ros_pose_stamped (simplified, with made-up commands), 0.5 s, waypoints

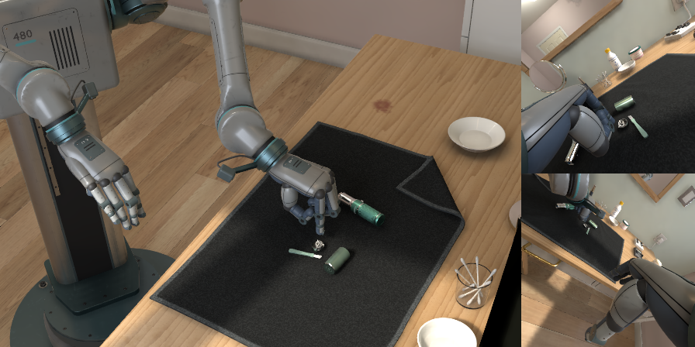R 499 0 101, 0 0 -100, 89 45 0, 93, tips 15 -10 122, 21 103 119, 4 105 123, -13 105 119, -28 101 98. L 658 301 35, 32 11 -94, -75 -57 -33, 0, tips 22 -45 80, 18 -50 119, 6 -37 87, -9 -31 78, -20 -32 71. Camera 1524 -170 961, -71 30 -63, 43 90 -5
right_pose: {position: {x: 0.4993, y: 0.0000, z: 0.1006}, orientation: {x: 0.526, y: 0.851, z: 0.000, w: 0.001}}
right_gripper: {position: 0.0931}
right_thumb: {thumb_x: 0.0148, thumb_y: -0.0097, thumb_z: 0.1220}
right_index: {index_x: 0.0213, index_y: 0.1034, index_z: 0.1191}
right_middle: {middle_x: 0.0039, middle_y: 0.1051, middle_z: 0.1229}
right_ring: {ring_x: -0.0126, ring_y: 0.1054, ring_z: 0.1195}
right_little: {little_x: -0.0284, little_y: 0.1015, little_z: 0.0984}
left_pose: {position: {x: 0.6584, y: 0.3012, z: 0.0350}, orientation: {x: -0.878, y: 0.446, z: -0.121, w: 0.124}}
left_gripper: {position: 0.0000}
left_thumb: {thumb_x: 0.0218, thumb_y: -0.0451, thumb_z: 0.0801}
left_index: {index_x: 0.0177, index_y: -0.0498, index_z: 0.1193}
left_middle: {middle_x: 0.0063, middle_y: -0.0365, middle_z: 0.0873}
left_ring: {ring_x: -0.0089, ring_y: -0.0314, ring_z: 0.0782}
left_little: {little_x: -0.0197, little_y: -0.0320, little_z: 0.0708}

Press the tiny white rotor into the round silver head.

right_pose: {position: {x: 0.4994, y: -0.0001, z: 0.1005}, orientation: {x: 0.526, y: 0.851, z: 0.000, w: 0.001}}
left_pose: {position: {x: 0.6603, y: 0.3066, z: 0.0237}, orientation: {x: -0.878, y: 0.446, z: -0.121, w: 0.124}}
left_thumb: {thumb_x: 0.0211, thumb_y: -0.0453, thumb_z: 0.0803}
left_index: {index_x: 0.0178, index_y: -0.0492, index_z: 0.1194}
left_middle: {middle_x: 0.0060, middle_y: -0.0366, middle_z: 0.0877}
left_ring: {ring_x: -0.0089, ring_y: -0.0314, ring_z: 0.0780}
left_little: {little_x: -0.0198, little_y: -0.0322, little_z: 0.0709}
